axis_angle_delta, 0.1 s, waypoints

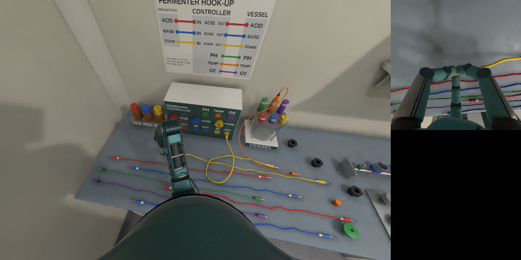R 489 130 47, 0 0 -100, -76 -65 0, 6, tips 0 -7 149, 7 4 149, -16 9 152. Base. Camera 105 -1 695, 61 -1 -79, -1 -100 0

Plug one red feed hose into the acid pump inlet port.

position: 1.6 6.1 0.7; rotation: 0.17 -0.96 -0.21 0.1; gripper: 0.4; thumb: 0.0 1.2 -0.7; index: -1.8 -1.0 -1.3; middle: 2.7 -1.5 -1.7
base: 0.0 0.0 0.0
